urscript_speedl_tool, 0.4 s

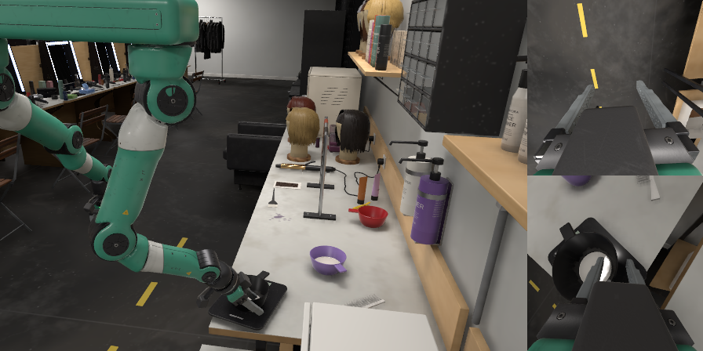R 0 729 947, 50 76 43, 36 27 -89, 42. L -525 723 1280, 0 100 0, 99 0 -14, 80. Base. Camera 782, 1 35 94, 100 -3 0

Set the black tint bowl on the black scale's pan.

speedl(in_tool([0.027, -0.024, -0.119, 0.00, 0.00, 0.00]), a=5) # right
rq_move(123) # right
speedl(in_tool([0.000, 0.000, 0.000, 0.00, 0.00, 0.00]), a=5) # left
rq_move(0) # left
set_base([0.000, 0.000, 0.000])
